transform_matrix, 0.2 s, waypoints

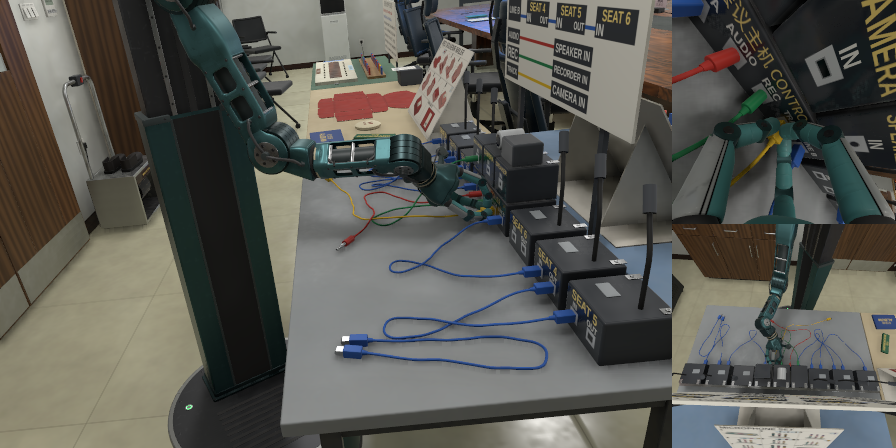R 378 464 40, 40 74 -53, 89 -18 42, 5, tips 0 -14 150, 2 1 146, -13 8 151. Base. Camera 1131 -272 508, -81 40 -43, 49 87 -10
matrix: -0.215 0.890 0.403 0.378 0.643 -0.181 0.744 0.464 0.735 0.419 -0.533 0.040; gripper: 0.005; thumb: 0.000 -0.014 0.150; index: 0.002 0.001 0.146; middle: -0.013 0.008 0.151
base: 0.000 0.000 0.000

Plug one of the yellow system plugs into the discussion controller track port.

matrix: -0.215 0.889 0.404 0.379 0.643 -0.183 0.744 0.464 0.735 0.419 -0.533 0.040; gripper: 0.008; thumb: 0.000 -0.016 0.151; index: 0.004 0.002 0.146; middle: -0.015 0.008 0.151
